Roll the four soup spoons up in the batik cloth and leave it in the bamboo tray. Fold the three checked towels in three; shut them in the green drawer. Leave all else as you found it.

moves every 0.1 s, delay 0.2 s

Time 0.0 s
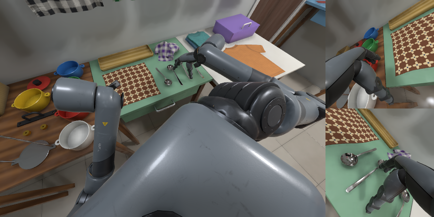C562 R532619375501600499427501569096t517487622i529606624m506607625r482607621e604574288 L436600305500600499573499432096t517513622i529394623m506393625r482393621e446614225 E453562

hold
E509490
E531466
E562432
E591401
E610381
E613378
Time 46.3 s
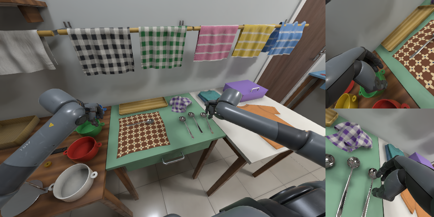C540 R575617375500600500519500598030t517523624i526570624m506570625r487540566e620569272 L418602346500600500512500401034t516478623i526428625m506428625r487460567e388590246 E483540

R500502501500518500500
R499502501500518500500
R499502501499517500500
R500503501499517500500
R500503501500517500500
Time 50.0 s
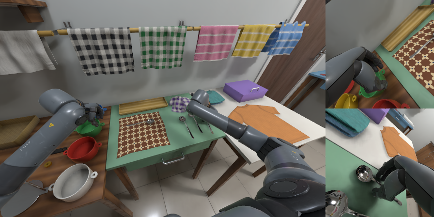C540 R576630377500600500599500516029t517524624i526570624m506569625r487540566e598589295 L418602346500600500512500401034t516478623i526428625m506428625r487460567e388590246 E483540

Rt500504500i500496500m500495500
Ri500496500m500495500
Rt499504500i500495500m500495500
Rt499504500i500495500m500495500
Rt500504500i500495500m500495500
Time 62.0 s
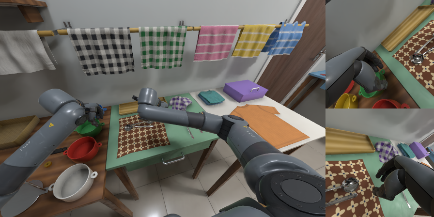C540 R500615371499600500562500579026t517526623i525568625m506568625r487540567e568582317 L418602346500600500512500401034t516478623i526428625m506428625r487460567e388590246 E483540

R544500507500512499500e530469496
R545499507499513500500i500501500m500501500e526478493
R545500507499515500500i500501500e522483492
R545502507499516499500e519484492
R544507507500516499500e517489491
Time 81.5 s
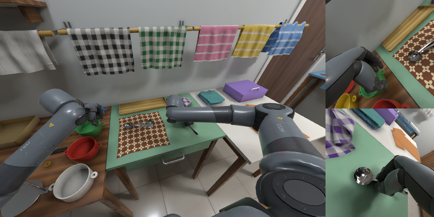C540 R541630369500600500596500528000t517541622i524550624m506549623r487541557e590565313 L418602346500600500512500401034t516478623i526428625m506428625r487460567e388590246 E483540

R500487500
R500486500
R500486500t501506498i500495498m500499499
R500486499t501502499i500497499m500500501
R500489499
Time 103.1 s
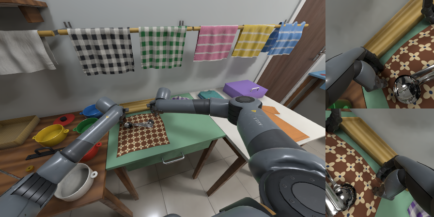C540 R490630394502600496458505591025t517528623i526569624m506569624r487541566e572564322 L434632376501600497515497401029t517475624i526430625m506430624r487460567e410594269 E483540

R502505497t500499500i500501500m500501500 L500505497t500495499i500502500m500502500
R502505497t501509498i500495499m500496499r500500499 L500505497t500503501i500498501m500499501r500500501
R502505498t500501501i500498501m500498501r500499500 L500505497t500499500i500503500m500504500
R502505498t500501501i500497501m500497501r500500501
R502504498t499499501i500497501m500497501r500500501 L500506498t500498500i500504500m500504500
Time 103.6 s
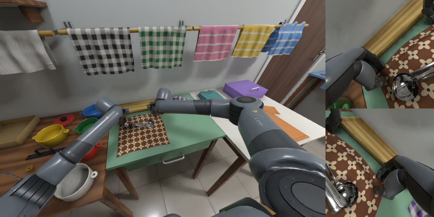C540 R490630393502600496458505591017t517532622i525566624m506567623r487540566e573564322 L434632375501600497515497401022t517470623i525432624m506433624r487459567e409595268 E483540

R502505498t500502500i500498500m500499500 L500505498i500504500
Rt501510497i500495498m500496498r500500498 Lt500493498m500503499r500500498
Rt500499500i500499500m500500501r500500499 Lt500501500i500499500m500500501r500500499
Rt500503499i500497500m500498500r500500499 Lt499500500i500499500m500501500
R501504500t501507498i500495499m500496499r500500497 L499505499t500496499i500502500m500502499r500500499
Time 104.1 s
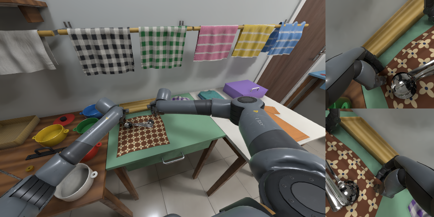C540 R491630392502600495458505591009t517536622i525562624m506562623r487540566e573564321 L434632375501600497515496401011t517466622i525438624m506439624r487460566e409595268 E483540

Rt501512496i500494498m500494498 Lt501489497i500505499m500505498r500500497
Rt499494502i500503501m500501501r500500502 Lt501489497i500505499m500505498
Ri500506502m500504502 Lt501494498m500503499r500500497
Rt499489503i501507502m500505502 Lt500499500i500501500m500501500r500500497
Rt500496501m500504502 Lt500503502i500499501m500500501
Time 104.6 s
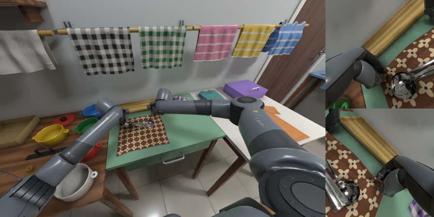C540 R490631392502600495458505591004t517537622i525558623m506559623r487540565e573564321 L434632374501600496515496401000t518459621i525442623m506442623r487460563e409595268 E483540

Rt500499500i500505502m500504502 Lr500500497
Rt500501500 Lt499503501r500499498
hold
Rt500502500i500501501m500500501 Lr500499501
R502505500t501505499i500498500m500498500r500500499 Lt500502501i500499501m500499501r500500502
Rt500503500i500497500m500498500r500500499 L499505499t500503501i500498501r500501508
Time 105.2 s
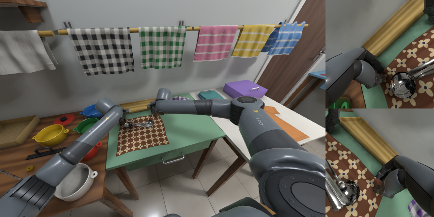C540 R490630392502600495458505591014t517532624i525562625m506562625r487540567e573564322 L434632375501600496515496401004t517462622i525442623m506443623r487459559e409595268 E483540

R502505499t500503499i500497499m500498499 L499505498t500500501
R502505498t500506498i500495498m500497498r500500499 L499505497t501493498i500501500m500503499r500500503
R502504498t500500501i500499500m500499500r500500501 L499505497t501485495i500505498m500507497r500500497
R502503498t501507498i500496499m500497499r500500499 L499505497t502479491i499510496m500510495r500500497
R502504498t502520492i499490496m500491496r500500498 L499504497t504473486i499514495m500514493r500500497
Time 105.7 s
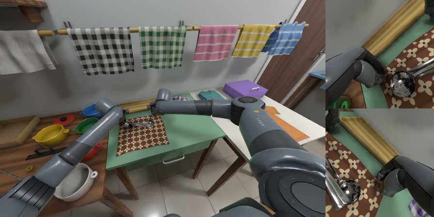C540 R491630391502600495458505591003t517538622i524557624m506558623r487540566e574564321 L435632374501600496515496401000t518460622i524442624m506444623r487459566e409595267 E483540

R502504498t505532483i499482493m500484492r500500497 L499504497t504472484i499515494m500514492r500500497
Rt505530484i499483493r500500497 Lt504471484i499516494
R502504500t505529484r500500497 Li499517493m500513493r500500497
Rt505530483i499482492m500487493r500500497 Lt504471484
Rr500500497 Lt504470484m500514493r500499497
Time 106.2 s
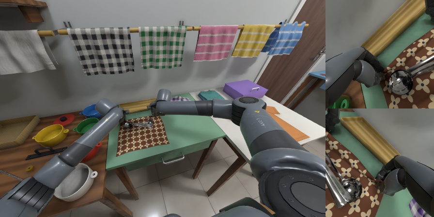C540 R491631390502600495458505591000t517542621i524555624m506554622r487540563e575564321 L435632373501600496515496401000t518457621i524443624m506447623r487460561e408596267 E483540

Rr500500497 Lm500514492
hold
Rr500501498 Lt504470483i499518493m500515492r500499499
Rt505530483
Rr500501499 Lr500499499
R502503500r500501499 L499504499t504469483i498518492
R503501500501500500500r500502499 L499502498500500500500
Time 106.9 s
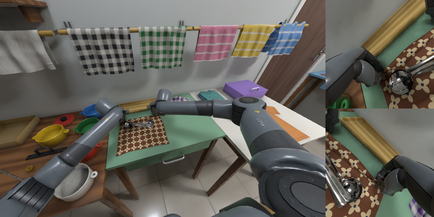C540 R491631390501600495458505591000t517543621i524555624m506554622r487541557e575564321 L435632373501600496515496401000t518457622i524443624m506447623r486458557e408596267 E483540

R504498499503500501500 L498499497502500501500m500515491
R504494498504500501500 L498494496504500501500i498519492
R505490497505501502500 L499491494505500501500
R505490495505501502500 L500490493506499501500
R505491494506500503500 L500491493507499501500
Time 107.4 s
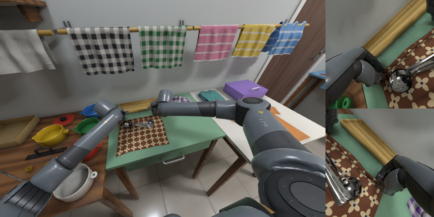C540 R492629389500600500458500591000t517543621i524555624m506554622r486543556e577564320 L435630371501600501515501401000t518457622i524443624m506447623r486457556e407597264 E483540

R505491493508500504500 L500491492508500502500
R506493492508501504500 L501493491509500502500
R505494492508501503500 L501494491508500501500
R504495493506500503500 L500495493507500501500
R504497496504500502500 L499497495505500501500
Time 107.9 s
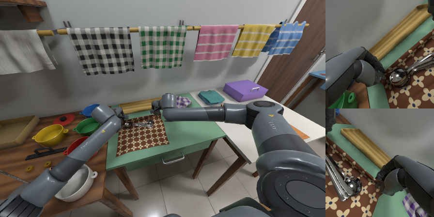C540 R493624385494599513459486590000t517543621i524555624m506553622r486543556e585565316 L436626368498599515515515402000t518457622i524443624m506447623r486457556e404600257 E483540

R503498498503500501500 L499499497503500501500
L499499498
hold
L498500500
hold
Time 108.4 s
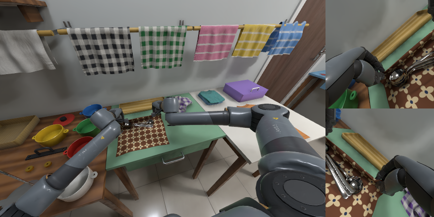C540 R493623384491598518459479589000t517543621i524555624m506553622r486543556e588566314 L437624366497598522515522404000t518457622i524443624m506447623r486457556e403603253 E483540

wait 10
R503499499501501500500 L499499498501500500500
R504498497503501501500 L499498496503500501500
R504498495505501502500 L500498494505500501500
R505498494506501502500e508502494 L501498493506500501500
R505498493506502503500 L500498493506500501500
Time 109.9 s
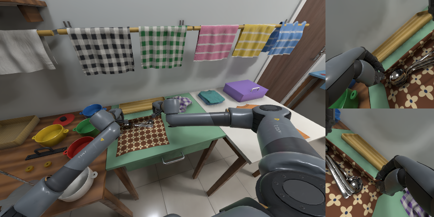C540 R494622382490597521459477588000t517543621i524555624m506553622r486543556e590567313 L437624365497597524515525404000t518457622i524443624m506447623r486457556e403603252 E483540

R505499492506502503500 L500499492507500502500
R505499493506501503500 L501499491507501502500
R505499493506501502500 L501499491506501501500
R505500492505501502500 L500500492505500501500
R505501493505501502500 L501501492505500501500
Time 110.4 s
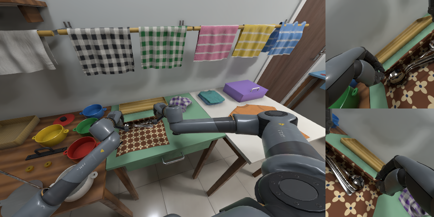C540 R495622379485594532462465586000t517543621i524555624m506553622r486543556e594570309 L438623361496593536513536408000t518457622i524443624m506447623r486457556e402607245 E483540

R505501493505501502500 L501501492505501501500
R505502493504501502500 L500501492504501501500
R504502493504501502500 L500501493504500500500
R504502494503501501500 L500501494504500500500
R504502496502501501500 L499502495503500501500
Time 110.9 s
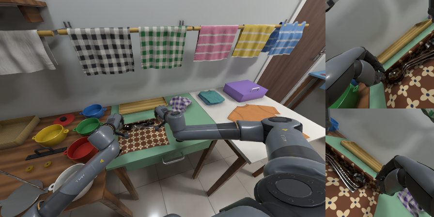C540 R496622374482590540464457583000t517543621i524555624m506553622r486543556e597573305 L439623357495590544511544411000t518457622i524443624m506447623r486457556e402609238 E483540

R503501498502501500500 L499501497
R503501500
hold
hold
Rm500487493
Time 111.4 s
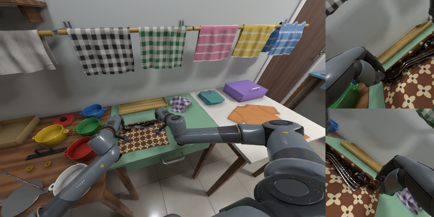C540 R497623372482589543465454582000t517543621i524555624m506553622r486543556e598575304 L440624356495588547511547412000t518457622i524443624m506447623r486457556e402611235 E483540

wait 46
R502499499501501500500e502497500 L499499498501500500500
R503499497501500501500 L499499496e496499496
R504499495502500501500 L500499494502500501500
R504499493502500501500 L501499492503501501500
R504500492503499501500 L501500491
R505500492 L501500491502500500500
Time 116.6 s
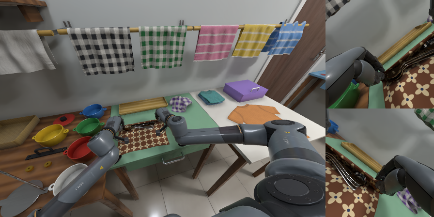C540 R497623371481588544466452581000t517543621i524555624m506553622r486543556e599575303 L440624354495587549510549413000t518457622i524443624m506447623r486457556e402611233 E483540

R505500492502500500500 L501500492503500501500
R505501492502500500500 L501501492502501501500
R504501492502499501500 L501501492502501500500
R504502493502499501500 L501501492
R504502493 L500501493501500501500
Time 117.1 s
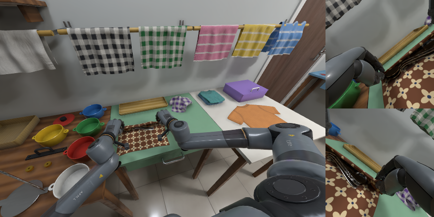C540 R499623366479586547465448578000t517543621i524555624m506553622r486543556e602575300 L442624350495585552509552415000t518457622i524443624m506447623r486457556e402612228 E483540

R504502494501500500500 L500502494501500501500
R503502496 L500502496501500500500
R503502498501500500500 L499501497501500500500
R503501499
hold
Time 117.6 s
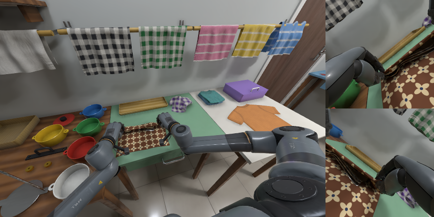C540 R500624363477584549465446577000t517543621i524555624m506553622r486543556e604576298 L443625346496584554508554416000t518457622i524443624m506447623r486457556e403613224 E483540

hold
hold
hold
hold
hold
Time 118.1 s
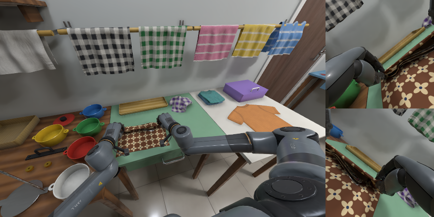C540 R500624362477584549465446576000t517543621i524555624m506553622r486543556e604576297 L443625346496584555508555417000t518457622i524443624m506447623r486457556e403614223 E483540

hold
hold
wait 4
R501501502 L498500502
R500501504 L498500503
R499502505e498499503 L498501505
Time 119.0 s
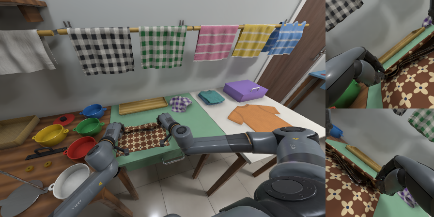C540 R500624362477584549465446576000t517543621i524555624m506553622r486543556e604576297 L443625346496584555508555417000t518457622i524443624m506447623r486457556e403614223 E483540

R499502506e497499504 L498502507
R499502505 L498502506
L498501504
R500500501
hold
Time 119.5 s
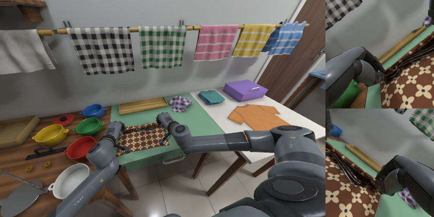C540 R499625364477584549465446576000t517543621i524555624m506553622r486543556e603576298 L443625349496584555508555417000t518457622i524443624m506447623r486457556e403614225 E483540

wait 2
R501500499t505527486i499484493m500489494r500499501 L500500499t504473486i499517493m500513493r500500501
R502501498t502512495i499493497m500496498r500499505 L500500498t501487495i499509497m500505497r500501505
R502501497t501495501i500503500m500505502r500496507 L500501496t500505501i500499500m500495501r500502509
R502501496t500492502i500504500m500506502r500498507 L500501495t499508502m500495501
R503501496t500485502i501510500m500512502r500500506 L500501495t499515502i501493500m500489501r500501505
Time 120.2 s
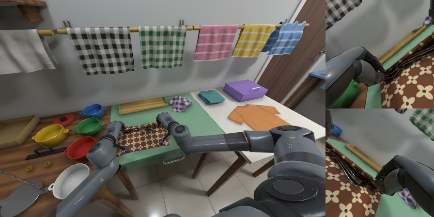C540 R499625364477584549465446576000t517542622i524555624m506554622r487542558e603577298 L442626349495584555508555417000t518457622i524443625m506447623r487458558e403614225 E483540

R502500496t500492502i500505501m500505501r500500504 L501501495t499508501i500497500m500495501
R501500496t500493501i501506501m500506501r500500502 L501501496t500507500i501494500m500493500
Rt500497500m500503500 Li500496500r500500501
hold
hold
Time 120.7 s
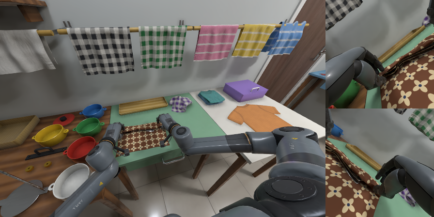C540 R500626362477584549465446576018t517530624i525564625m506564625r487540567e604576297 L442626346495584555508555417016t517470624i525438624m506437625r487460566e403614223 E483540

hold
hold
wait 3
R500496500497499499500t500498500i500502500m500502500 L499495499497501500500t500503500i500497500m500498500
R500491500494498497500 L499490499494502499500e486487510
R500486500492496495500t500493500i501507500m500507500 L499485499491502499500t500507500i501493500m500493500
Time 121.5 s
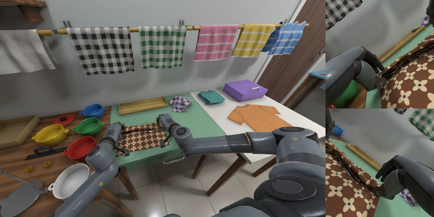C540 R500626362477584549464446577022t517527624i525566625m506566625r487540567e604576297 L442626346495584554508554416022t517472624i525434625m506434624r487460567e403614223 E483540

R499484499489495494500t500498500i500502500m500501500 L499484499487502500500t500502500i500498500m500498500
R498487500488495493500t500494500i501505500m500505500 L500487500486503500500t500506500i500495500m500494500
R498492501488495492500m500504500 L500491501486503500500
R497495501488495492500 L500493503485503500500m500497500
R496496502488496492500 L501494504485503500500
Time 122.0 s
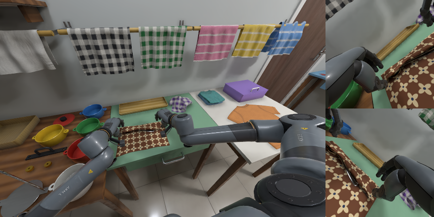C540 R500619362483594531454465582035t517521624i526573625m506572625r487540567e604566301 L442620345498593536504536407036t517479624i526427625m506427624r487460567e396606232 E483540

R495497502488496492500 L502496505485503500500
R494498503488496491500 L503496506486503500500
R494498504489496491500 L503496508486503501500
R493498504489496492500 L503497509486503501500
R492499504488496492500 L504498510486503500500
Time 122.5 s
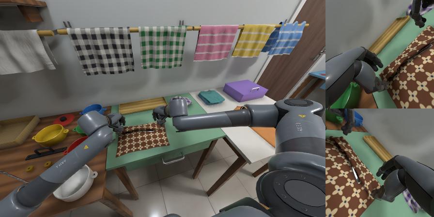C540 R498618362497600508445492583039t517519624i526574625m506575625r487540567e599557308 L443618347500600510498510400040t517481624i526425625m506425624r487460567e394598245 E483540

R491499504488496492500e478490517 L505498510486503500500
R491499505489496492500 L504498510487503501500
R492499505491497493500 L504499510488502501500
R494500503493498495500 L504499508491502500500
R495500502495498497500 L503499506495501500500
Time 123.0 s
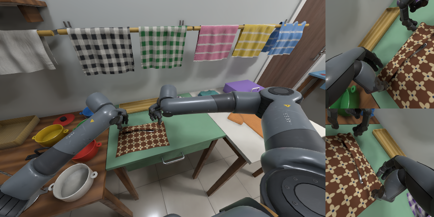C540 R494617364511599487440517578039t517519624i526574625m506575625r487540567e588552316 L445617352498599484493484402040t517481624i526425625m506425624r487460567e398591260 E483540

L502499502498500500500
hold
L500499500
hold
hold
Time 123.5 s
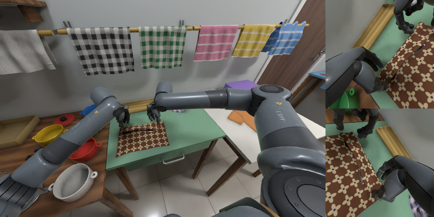C540 R492617365515597481439524576039t517519624i526574625m506575625r487540567e582552319 L447617353498597476492476403040t517481624i526425625m506425624r487460567e402588266 E483540

hold
R499501499500501499500 L500501499500499500500
R498502497501502498500 L501503498500497500500
R496505496502503497500 L502506496500496500500
R494507494503503497500 L503507495500494500500
R494507494503503496500 L502507495500493500500
